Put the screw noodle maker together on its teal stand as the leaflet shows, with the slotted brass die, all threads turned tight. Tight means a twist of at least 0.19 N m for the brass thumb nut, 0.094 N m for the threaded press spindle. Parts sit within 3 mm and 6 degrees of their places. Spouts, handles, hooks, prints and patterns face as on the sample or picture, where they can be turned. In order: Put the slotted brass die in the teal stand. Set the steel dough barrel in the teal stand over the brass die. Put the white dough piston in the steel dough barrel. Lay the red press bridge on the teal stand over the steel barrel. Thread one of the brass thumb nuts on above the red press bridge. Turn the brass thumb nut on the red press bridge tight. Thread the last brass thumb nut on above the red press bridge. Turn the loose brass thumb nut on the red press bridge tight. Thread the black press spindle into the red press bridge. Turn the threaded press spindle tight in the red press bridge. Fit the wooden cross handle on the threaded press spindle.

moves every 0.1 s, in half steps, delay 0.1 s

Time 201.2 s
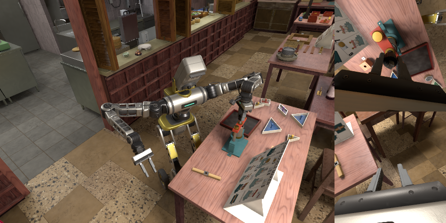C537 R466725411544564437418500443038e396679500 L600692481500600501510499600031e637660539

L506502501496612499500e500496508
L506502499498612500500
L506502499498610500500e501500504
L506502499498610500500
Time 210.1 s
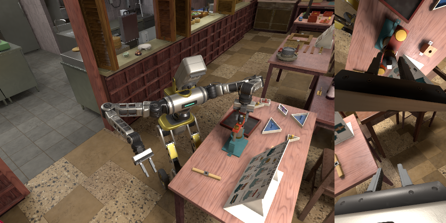C537 R466725411544564437418500442038e396679500 L601695481501600500592499461041e638664538

L500500500500492500500
L500500500500460500500
L500500500500424502500e498488508
L500500500500402502500
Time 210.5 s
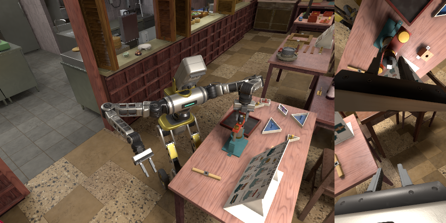C537 R466725411544564437418500443038e396679500 L601695481501600500599499489041e638663539

L500500500498394500500
L500500500498390500500e494482509
L500500500500390502500
L500500500500390502500
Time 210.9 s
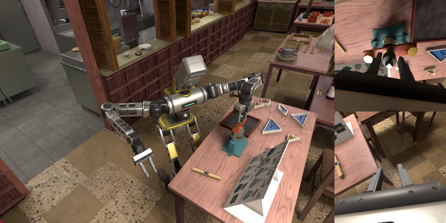C537 R466725411544564437418500443038e396679500 L601695481501600500576500565041e637660541

L500500500500388500500e494484507
L498500500500388500500
L498500500498390500500
L500500500498390502500e494482509
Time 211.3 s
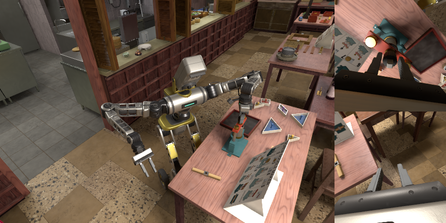C537 R466725411544564437418500443038e396679500 L601695481501600500502500600041e636657542

L500500500498390502500
L500500500500390500500
L500500500500388500500e490482508
L500498500500388502500
